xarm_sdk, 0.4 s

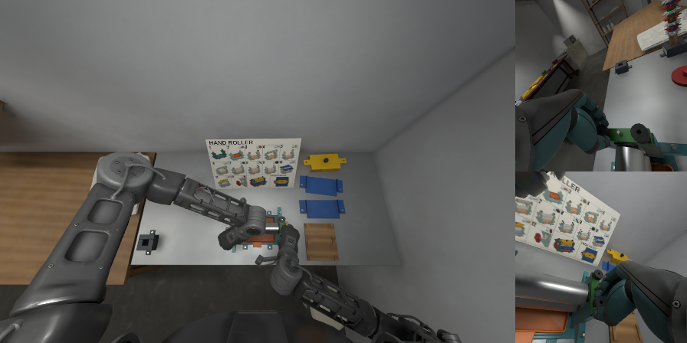R 224 -104 970, 1 1 -100, 92 -38 0, 16, tips 15 30 124, 23 61 125, 6 63 124, -10 43 56. L 225 107 969, -1 0 -100, 51 -86 -1, 16, tips 15 -29 124, 24 -59 126, 6 -61 125, -10 -42 56. Base. Head 0 69. Camera 216 0 1721, 36 0 -93, 0 -100 0
right.set_servo_cartesian([224.2, -103.5, 969.9, 179.8, -0.5, 67.5])
right.set_gripper_position(146)
right.move_thumb(14.8, 30.2, 123.6)
right.move_index(23.5, 60.6, 124.7)
right.move_middle(6.0, 62.7, 124.4)
right.move_ring(-9.9, 43.4, 55.6)
left.set_servo_cartesian([225.1, 106.9, 968.6, -179.7, 0.4, 30.6])
left.set_gripper_position(141)
left.move_thumb(15.0, -29.3, 124.3)
left.move_index(24.2, -59.1, 125.6)
left.move_middle(6.3, -61.4, 125.1)
left.move_ring(-9.8, -42.3, 56.2)
base.move(0.0, 0.0, 0.0)
head.move(0.0, 68.8)

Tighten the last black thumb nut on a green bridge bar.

right.set_servo_cartesian([224.3, -103.2, 970.2, 179.7, -0.3, 65.8])
right.set_gripper_position(23)
right.move_thumb(15.8, 35.8, 121.7)
right.move_index(22.8, 57.6, 123.5)
right.move_middle(6.2, 59.9, 123.6)
right.move_ring(-9.9, 42.8, 55.6)
left.set_servo_cartesian([224.7, 105.2, 968.6, -179.7, 0.0, 28.4])
left.set_gripper_position(16)
left.move_thumb(14.4, -38.2, 121.8)
left.move_index(23.5, -54.6, 124.0)
left.move_middle(6.0, -56.7, 123.3)
left.move_ring(-10.3, -42.8, 55.7)
base.move(0.0, 0.1, 0.0)
